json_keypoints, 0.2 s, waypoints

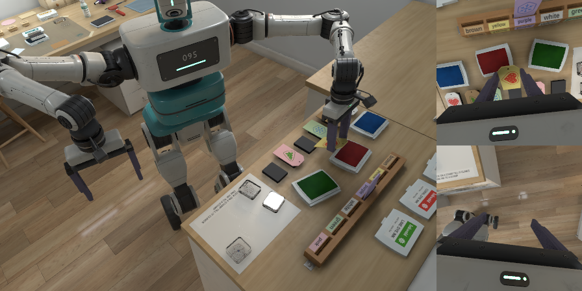R 373 -345 167, 0 0 -100, 0 -100 0, 128. L 499 331 86, 11 4 -99, 29 -96 0, 59. Base. Camera 974 -273 834, -64 26 -73, 45 89 -8
{"right": {"points": [373.4, -345.4, 286.5, 373.5, -271.4, 166.5, 373.3, -419.4, 166.5]}, "left": {"points": [485.6, 326.9, 205.0, 510.9, 293.4, 85.8, 487.7, 369.3, 85.9]}, "base": [0.0, 0.0, 0.000]}

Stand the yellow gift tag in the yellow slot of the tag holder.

{"right": {"points": [373.5, -345.3, 286.6, 373.6, -271.3, 166.6, 373.5, -419.3, 166.7]}, "left": {"points": [492.2, 333.9, 211.5, 552.6, 313.0, 103.2, 530.5, 385.0, 103.2]}, "base": [0.1, 0.0, 0.000]}
